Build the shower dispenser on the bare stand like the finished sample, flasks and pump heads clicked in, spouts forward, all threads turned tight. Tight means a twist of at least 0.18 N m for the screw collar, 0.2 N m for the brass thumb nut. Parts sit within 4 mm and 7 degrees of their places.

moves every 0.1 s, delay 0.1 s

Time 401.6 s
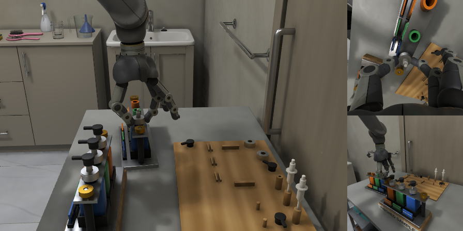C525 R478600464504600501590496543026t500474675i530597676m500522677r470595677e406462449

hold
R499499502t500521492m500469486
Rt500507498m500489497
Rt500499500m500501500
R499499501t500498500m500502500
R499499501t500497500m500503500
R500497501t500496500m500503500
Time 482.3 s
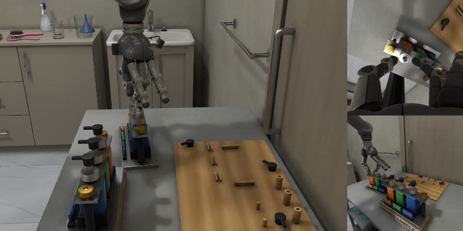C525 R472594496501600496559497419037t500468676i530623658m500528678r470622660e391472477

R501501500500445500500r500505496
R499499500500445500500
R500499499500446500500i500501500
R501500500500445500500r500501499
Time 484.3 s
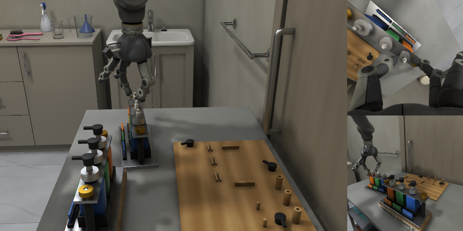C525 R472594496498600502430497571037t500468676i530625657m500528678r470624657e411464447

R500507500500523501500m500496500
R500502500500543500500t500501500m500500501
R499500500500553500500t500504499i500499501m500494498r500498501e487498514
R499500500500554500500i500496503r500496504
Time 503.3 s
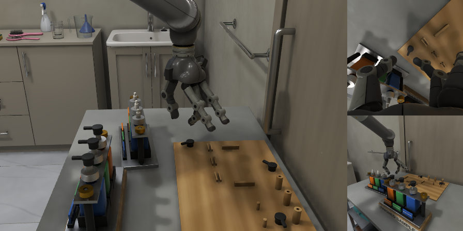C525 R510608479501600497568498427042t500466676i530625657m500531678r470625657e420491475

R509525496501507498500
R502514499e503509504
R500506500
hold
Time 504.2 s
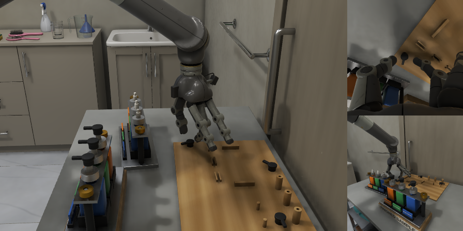C525 R514618478501600498560497420042t500466676i530625657m500531678r470625657e426501477

hold
R499508500t500504500m500496500
R498515499
R499514499t500504500m500496500
R500509500t500504500m500496500
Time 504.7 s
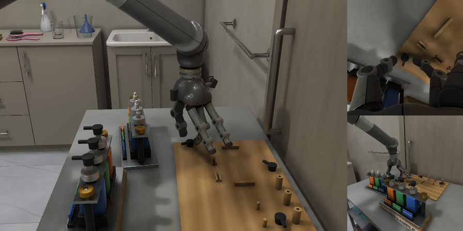C525 R513621477501600498560497420038t500468676i530625657m500529678r470625657e427502477

R500505500t500504500m500496500
Rt500504500m500496500
Rt500504500m500496500
Rt500504500m500496500
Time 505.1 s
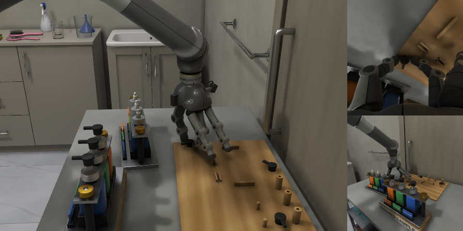C525 R513624477501600498560497420029t500472676i530625657m500525678r470625657e427504477

Rt500504500m500496500
Rt500504500m500496500
Rt500504500m500496500
R499498500t500506498i500499501m500490496r500499501
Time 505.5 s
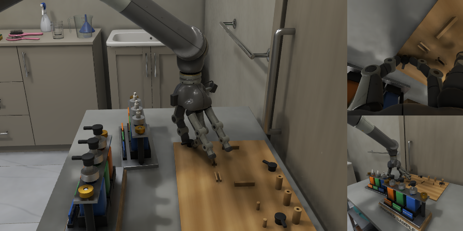C525 R513624478502600498560497420021t500477676i530625657m500521678r470625657e427504477

R499493500t500521491i500494505m500468484r500494505
R497485501t500534482i500493506m500450468r500493506
R487469506500503500500t500538478i500492506m500447462r500492506
R475455512500506500500i500492506m500447463r500492506
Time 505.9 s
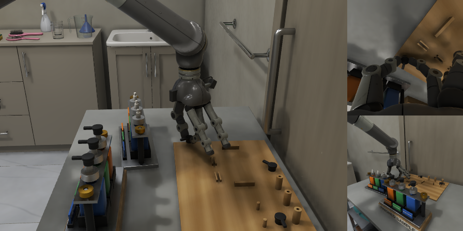C525 R512619478501600498559497419016t500479675i530619661m500518677r470619662e426501477

R460447517500509500500i500492506r500492506
R449447522499511500500i500492505r500492505
R444450524499512501500t500536480i500492505r500492505e441463507
R444455525500512501500i500492505r500492505e443469503
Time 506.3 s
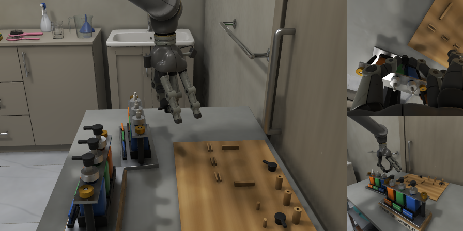C525 R494597486503600498547497412015t500480674i530609668m500518677r470609669e408484479

R451469521500511501500i500492505r500492505
R461482516499509502500i500492505r500492505
R477493510499505502500i500493504r500493503
R489498506499502501500
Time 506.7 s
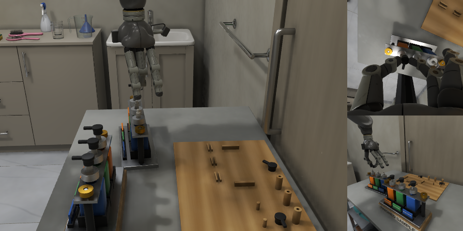C525 R474584495502600498533497406015t500480674i530600674m500518677r470600674e387473480

hold
R498500500r500497501
hold
hold
hold
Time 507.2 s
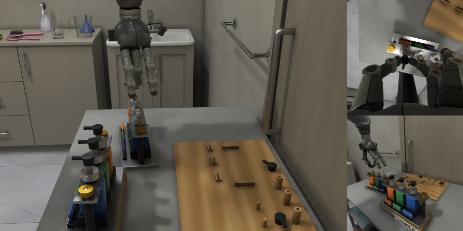C525 R472584496501600497532497405015t500480674i530597676m500518677r470595676e384473480

R500500500
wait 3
R500505501499501500500
R500510501498501500500
R500511501498501500500
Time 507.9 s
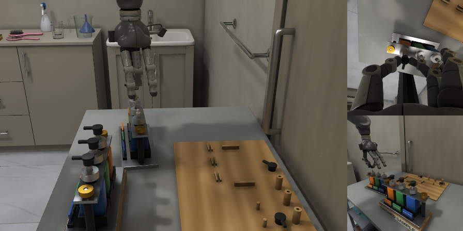C525 R472586496501600496532496405015t500480674i530597676m500518677r470594676e385473481

R500509500
R500506500
R500504500
hold
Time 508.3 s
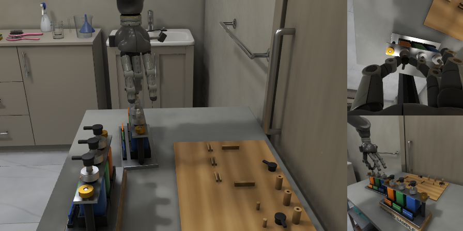C525 R472589496501600495531495405015t500480674i530597676m500518677r470594676e385476483

R500503500
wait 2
R500506500
R500510500
R500512500
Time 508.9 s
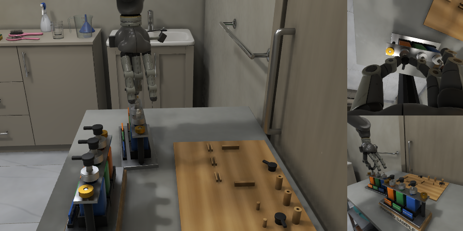C525 R472589496501600495531495405015t500480674i530597676m500518677r470594676e385476483

R500513500
R500513499
R500514499
hold
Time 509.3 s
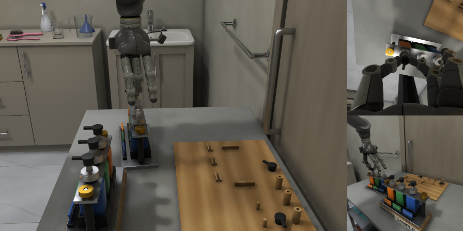C525 R472591496501600495531495405015t500480674i530597676m500519677r470594676e386476484

hold
R500507500
R500503500
hold
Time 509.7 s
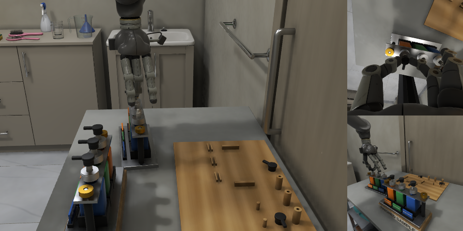C525 R472591496501600495531495405015t500480674i530597676m500519677r470594676e386476484

hold
R500501500
R501498500
hold
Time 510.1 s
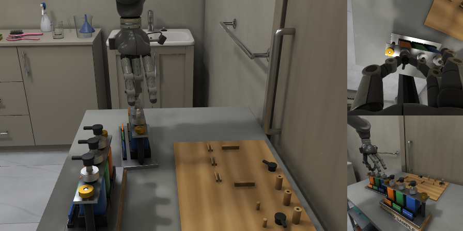C525 R472591496501600495531494405015t500480674i530597676m500519677r470594676e386476483

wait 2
R500500500t500528486m500457475
Rt500510496m500483494
Rt500499500m500500501
Rt500498500m500502500
Rt500497500m500503500
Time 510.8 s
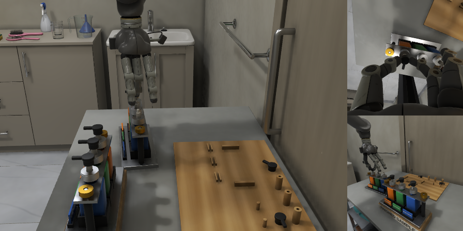C525 R472591496501600495531495405019t500478674i530597676m500520678r470594676e386476483

R500498499t500497500m500503499
R500494499t500497500
R500489499i500502499m500502500r500502499
R502486497500501500500t500498501i500514492m500503501r500515492
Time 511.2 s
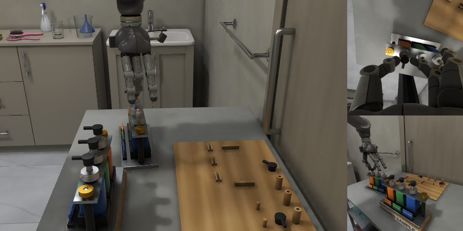C525 R472589496501600495531495405025t500475674i530597676m500523677r470594676e385476483

R507486491500502500500t500498501i500517490m500503501r500520489
R518491479500506500500t500497501i500516490r500517490
R528497467501509500500i500513491m500502500r500514490
R535500458501512499500i500509492r500512491e527508497
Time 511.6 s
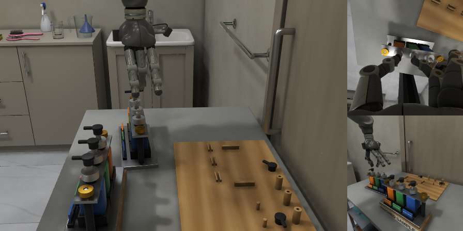C525 R478584489501600495525495403030t500473675i530615666m500526678r470613666e387474480

R538500454500513499500
R539500453500513499500i500505496r500506496
R539500453501513499500i500509492
R539500452501513498500
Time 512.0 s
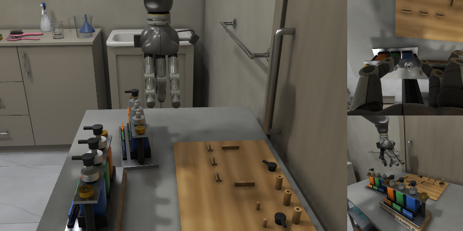C525 R495584469501600495505495400032t500472675i530619662m500527678r470625657e401478478

R539500453500514498500i500505496
R539500454500514498500r500501499
R540500453500513498500
R539500452500513498500
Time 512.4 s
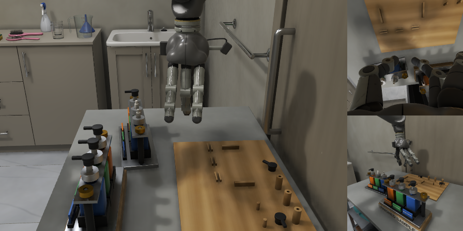C525 R512584449502600496484496401032t500472675i530625657m500527678r470623658e417484472

R539500453500513498500r500502498e536522479
R539500454500513498500e536524476
R539502453500513498500e536525471
R539512453500513498500e536530468
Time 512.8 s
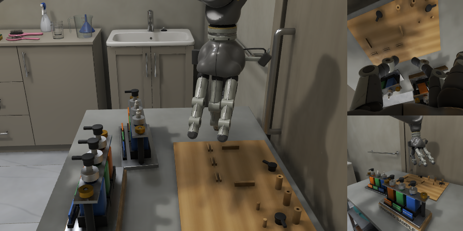C525 R529584428502600495465496406032t500472675i530625657m500527678r470623659e433494461

R539524453500513498500r500503497e536537464
R539537454500513498500e535545460
R538546455500513498500
R533549461500511497500
